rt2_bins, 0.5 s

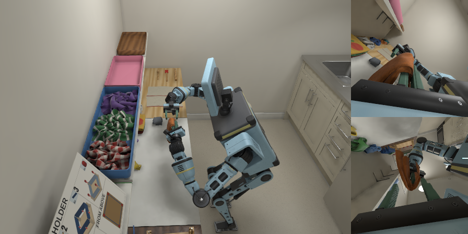R 461 -118 269, 1 100 -7, -100 1 1, 59. L 445 -23 297, 1 -100 8, -84 3 53, 8. Base. Camera 518 1239 1348, -5 -78 -62, -100 5 2

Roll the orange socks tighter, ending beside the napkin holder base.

0 134 136 109 136 127 128 119 127 128 128 136 192 126 236 128 128 128
